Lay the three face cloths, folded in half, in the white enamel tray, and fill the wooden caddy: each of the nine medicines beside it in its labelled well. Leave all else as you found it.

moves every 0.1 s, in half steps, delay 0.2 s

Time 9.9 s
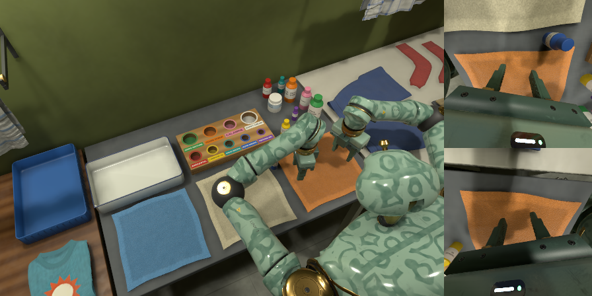C553 R593737414500600500558500419050e660707424 L553737398500600500486500599051e495704361

R500502498500526500500 L502500500500476500500
R500500500500520500500 L500500500500480500500
R500498498500512500500e502494498 L500498498502486500500
R500498498500508500500 L500498498500492500500
hold
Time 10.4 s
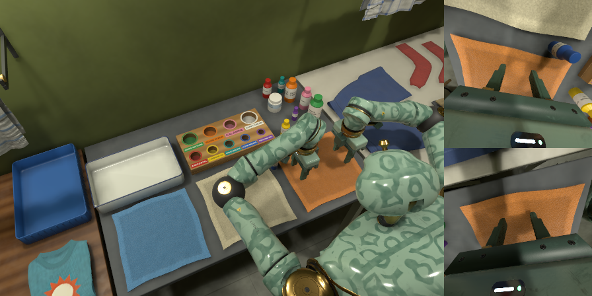C553 R593738413500600500538500408050e660707424 L553738398500600500464500593051e495704361

L500500498500500500500
L500500498
hold
hold
hold
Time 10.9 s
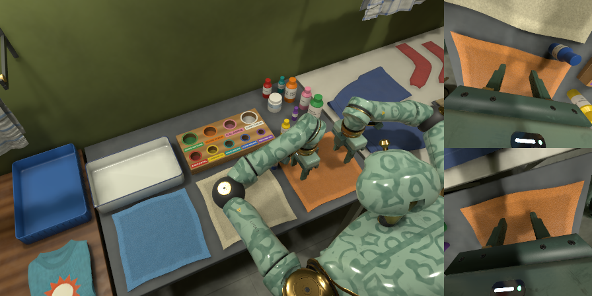C553 R593738413500600500537500407050e660707424 L553738398500600500463500593051e495704361

hold
R500498498 L500496498
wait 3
R500500498 L502502498
R500504498 L502504498
R500508498 L502508498
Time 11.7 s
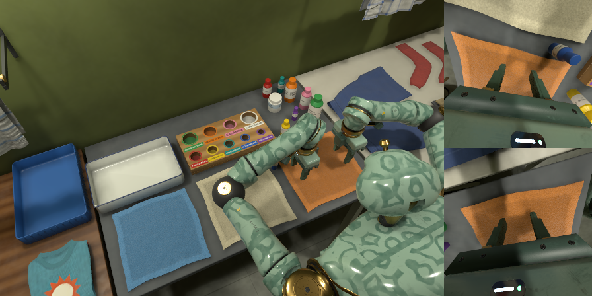C553 R593738413500600500537500407050e660707424 L553738398500600500463500593051e495704361

R503512496 L502512498
R503514496 L502514498
R503516496 L502516498
R503516496 L502516498
R503512496 L502512498
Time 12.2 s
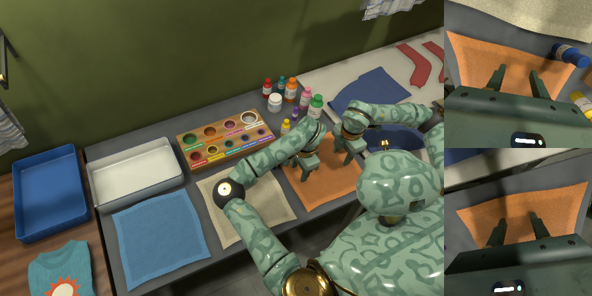C553 R593741413500600500537500407050e660710424 L554741398500600500463500593051e495707361

R502508498 L502508498
R502506498 L502504498
L502502498
hold
hold
R502504498500500500497 L502502498500500500497
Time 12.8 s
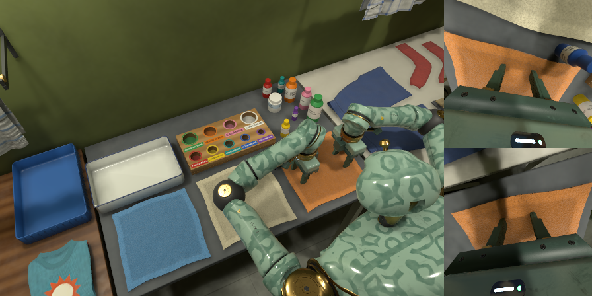C553 R593743413500600500537500407050e661711424 L554743398500600500463500593051e495708361

hold
R502504498500500498497
L500500500500500500497
R502504498500500500497
L500502500500500500497
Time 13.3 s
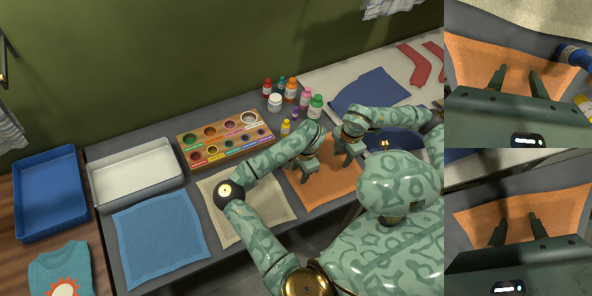C553 R593743413500600501537501407045e661711424 L554743398500600500463500593045e495708361

R502504500498500500497
L500500500500500500497
R502504500500500500497
L500502500500500500497
R502504498500500498497
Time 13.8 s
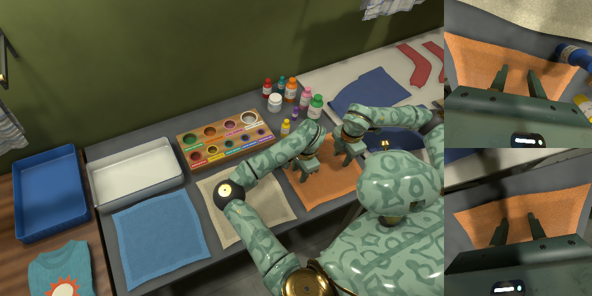C553 R593743413499600500537500407039e661711424 L554743398500600500463500593041e495708361

L500500500500500500497
R500504500500500500497
L500502500500500500497
R502504500500500500497
L500502500500500500497
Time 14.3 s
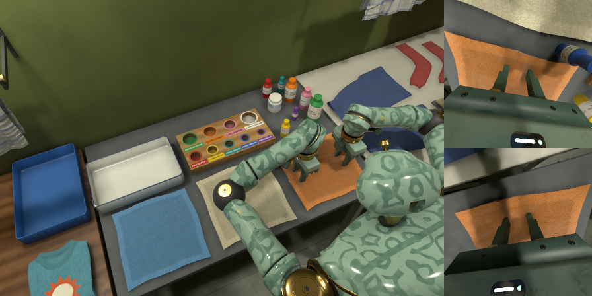C553 R593743413499600500537501407035e661711424 L554743398500600500463500593033e495709361

R502504500498500498497
L500500500500500500497
R500504500500500500497
L500502498500500500497
R502504498500500500497
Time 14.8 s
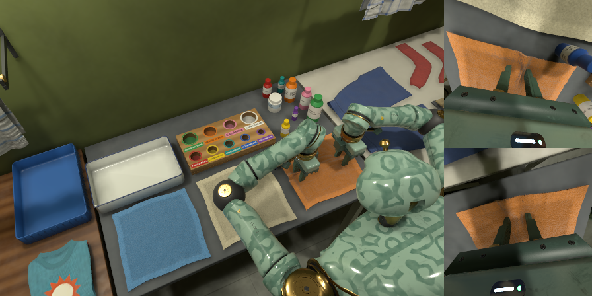C553 R593743413500600500537500407029e661711424 L554743398500600500463500593028e495709361

L500502500500500500497
R500504498500500498497
L500502500500500500497
R500504500498500500497
L500500498500500500497
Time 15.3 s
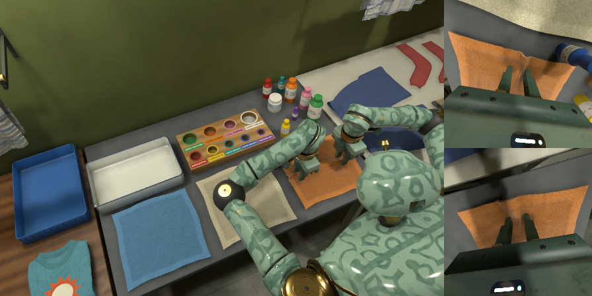C553 R593743413500600501537501407024e661711424 L554743398500600500463500593021e495709361

R502504500500500500497
L500502500500500500497
R502504498500500500497
L500502498500500500497
R500504498500500500497
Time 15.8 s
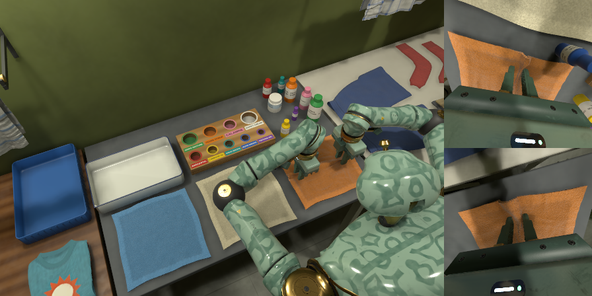C553 R593743413500600500537500407018e661711424 L554743398500600500463500593017e495709361

L500502498500500500497
R500504500500500498497
L500502498498500502497
R502504500498500500497
L500502498500500500497
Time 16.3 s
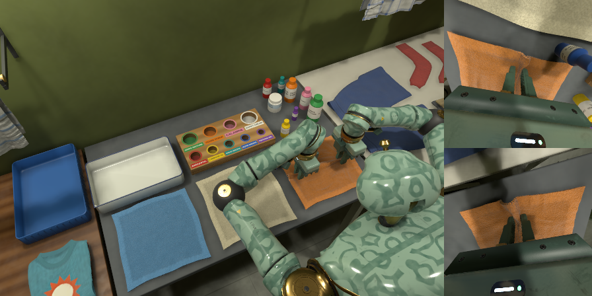C553 R593743413500600501537501407014e661711424 L554743398500600500463500593011e495708361

R502504498500500500497
hold
L501502496498500500500
hold
hold
hold
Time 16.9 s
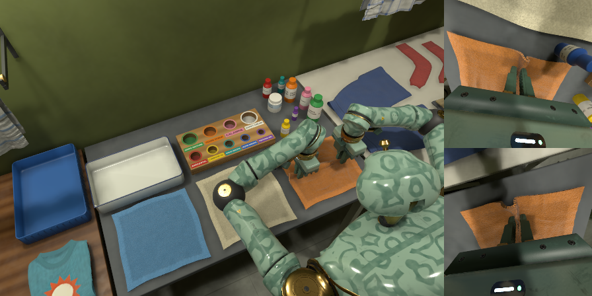C553 R593743413499600500537501407011e661711424 L554743398500600501463499593008e495708361

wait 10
R500504498500500498495 L501504496498500500497
hold
hold
R502502498498500500497
R502500498 L501500496500500500497
R502496500 L503496496
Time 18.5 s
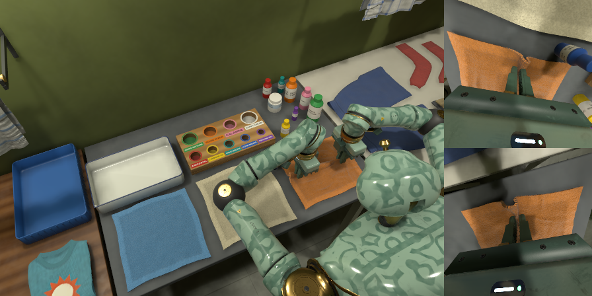C553 R593743413500600501537501407007e661711424 L554743398500600500463500593006e495709361

R502488500 L502488498
R502480498500500500497 L502480498
R504470501 L504470499
R506462501 L504462501
R508456502 L506456501
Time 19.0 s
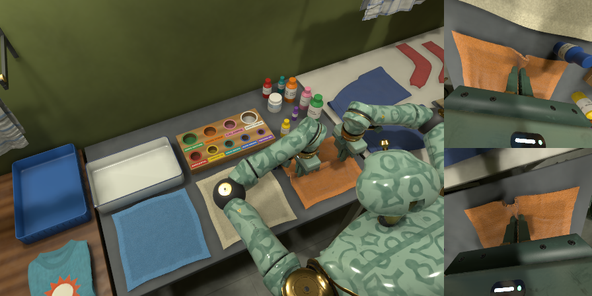C553 R593740413500600500537500407005e661708424 L554740398500600500463500593005e496705361

R505454503 L506454501
R504452501 L504452501
R502452500 L502452500
R502452500 L500452500
R502454500e504454493 L500454498
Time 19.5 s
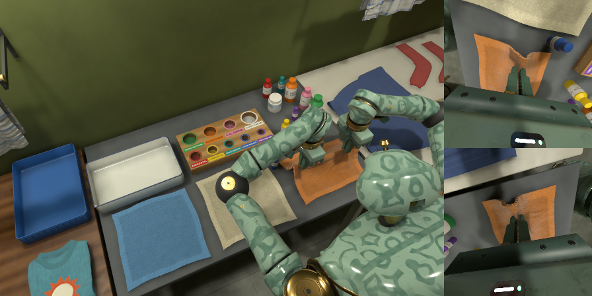C553 R595728413500600500537500407005e661699423 L556728398500600500463500593005e498696362

R500454498 L500454498
R500452498500502500500 L500452500
R500452500 L500452498
R500452500 L498452498
R500452500e501454486 L498452500e509456487
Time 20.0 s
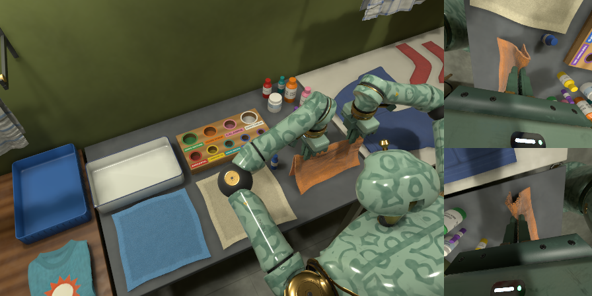C553 R595715413500600500537500407005e660688421 L556715398500600500463500593005e500686360

R500454498e501454484 L500454498e511452486
R502456498 L500456498e512464490
R502460500 L500460500e512470492
R500468500 L500468500
R500476498 L500476498
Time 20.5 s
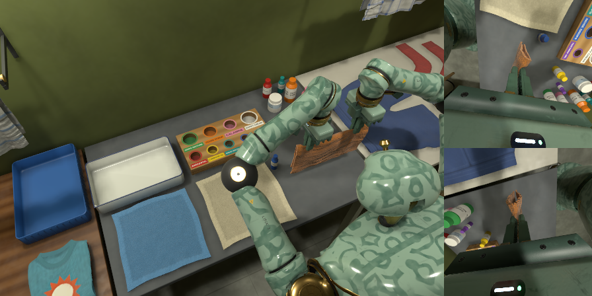C553 R595702413500600499537500407005e660677417 L556703398500600500463500593005e503675357

R500482500 L498482498
R502488500 L498488498
hold
hold
hold
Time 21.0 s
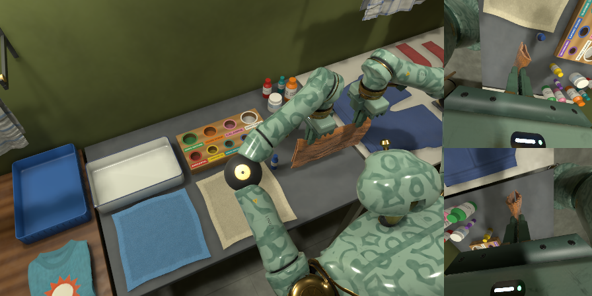C553 R595697413500600500537500407005e660674416 L556697398500600501463500593005e504672356

hold
hold
hold
hold
hold
